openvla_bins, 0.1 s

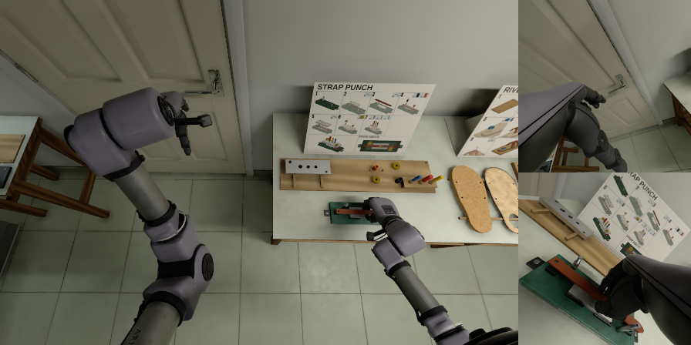R 399 147 874, 3 31 95, -1 -95 31, 14, tips 15 33 125, 22 62 125, 5 61 126, -12 42 57, -28 39 53. L -175 -103 555, -1 36 93, 23 91 -35, 96, tips 15 12 123, 26 -105 124, 5 -106 125, -16 -106 122, -40 -102 103. Base. Camera 918, 0 -36 -93

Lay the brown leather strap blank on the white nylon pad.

128 127 129 126 130 123 1 128 128 128 128 128 128 128 128 128 128 128 128 128 128 128 128 128 128 128 128 128 255 128 128 128 128 128 128 128 128 128 128 128 128 128 128 128 128 128 128
